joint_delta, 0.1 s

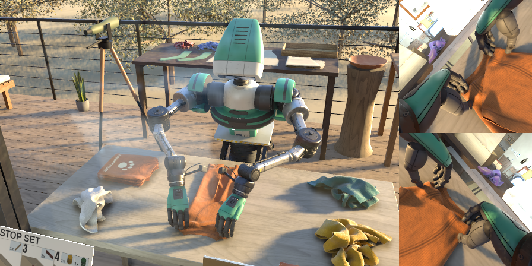R joints 96 23 -90 61 75 -49 22, 712 -68 818, -2 3 -100, 93 38 -1, 29, tips 14 24 125, 21 68 125, 4 68 125, -13 67 122, -28 69 109. L joints 86 26 -73 67 63 -55 19, 707 86 817, 1 -4 -100, -93 37 -3, 27, tips 14 -25 124, 21 -66 125, 4 -68 125, -13 -67 122, -28 -68 109. Torso joints 168. Base. Camera 1736 356 1733, -85 -29 -45, -31 95 -4

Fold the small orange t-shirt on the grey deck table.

R497503499503497504502492t501505500i500496500m500496500r500495500l500495500 L495502498502498503503492t501496500i500505500m500504500r500505500l500505500 B500500500
